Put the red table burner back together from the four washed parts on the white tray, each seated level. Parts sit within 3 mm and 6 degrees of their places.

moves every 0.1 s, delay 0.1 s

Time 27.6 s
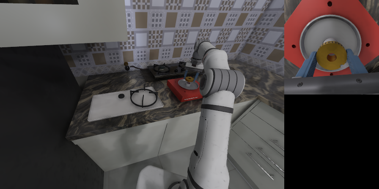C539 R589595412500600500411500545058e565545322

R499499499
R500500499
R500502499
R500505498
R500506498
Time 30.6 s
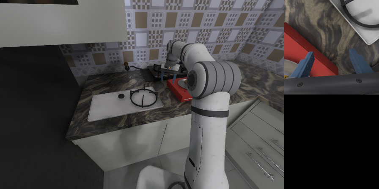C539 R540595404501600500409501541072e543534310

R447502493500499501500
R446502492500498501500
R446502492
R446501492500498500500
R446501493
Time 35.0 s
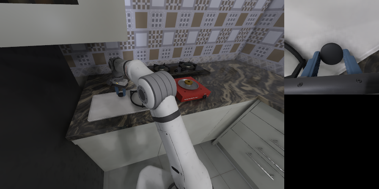C539 R461614392499600500406499533045e511544313

R500490500
R500493500
hold
hold
hold
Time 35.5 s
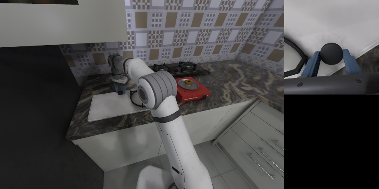C539 R460611392499600500406499533045e511544313

R502489500
R505479500
R513469502
R523466503
R536473505
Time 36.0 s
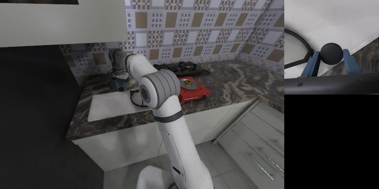C539 R466599392499600500406499533045e514542311

R546484506500499500500
R551494507
R553498508
R553499507
R553499507
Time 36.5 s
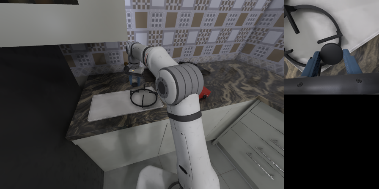C539 R493595396499600500405499532045e527536309

R552499507500500499500
R552500508
R553500508500499499500
R553499507
R553498507
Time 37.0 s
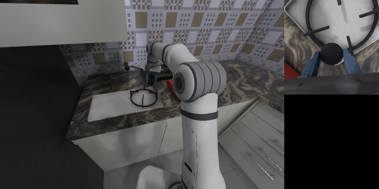C539 R521595401500600500405500531045e538534308

R552498508
R552498508
R552497508
R553495508
R553494507500499500500
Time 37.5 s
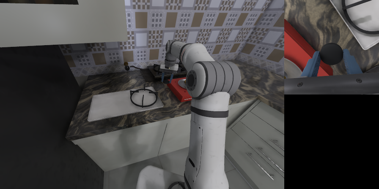C539 R549594405500600500405500532045e548535311

R552493507
R552491508
R551490508500500499500
R550491508
R545495506
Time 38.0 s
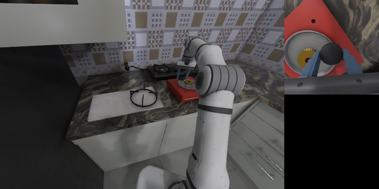C539 R577589410500600500405500530045e559541318

R538499505
R524505504
R512509502
R504507500
hold
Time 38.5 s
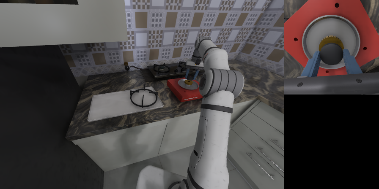C539 R589592411500600500405500531045e565545322

hold
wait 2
R499502500
R499505500
R499506500
R500505500
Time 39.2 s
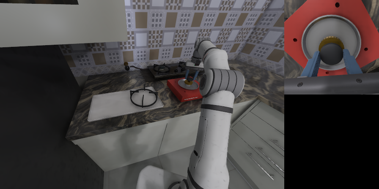C539 R589594411500600500405500531045e564545321

R500505500
R500506500
R500506500
R500505500
R500503500
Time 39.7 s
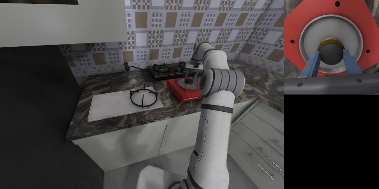C539 R589597412500600500405500531045e564545321

hold
hold
R500501499500500500516
hold
hold
hold
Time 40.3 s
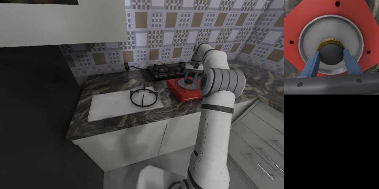C539 R589598411500600500405500531056e564545321

hold
hold
R500494500
R499484500
R490479496500499500500
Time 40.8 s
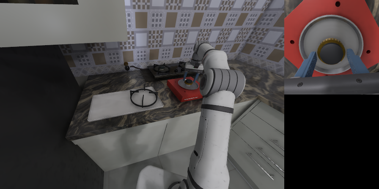C539 R589595411500600500405500531061e564545321

R474481490500498500500
R460489484500498500500
R452499480500497500500
R449506479500496500500
R447507479500496500500
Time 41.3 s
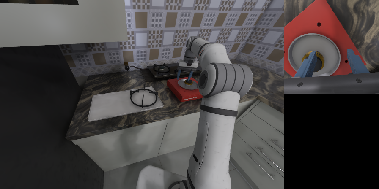C539 R568591403500600500403500526061e554535310

R447505479500496500500
R448504479500495501500
R448503479499495501500
R448502480499496500500
R447501480500496500500
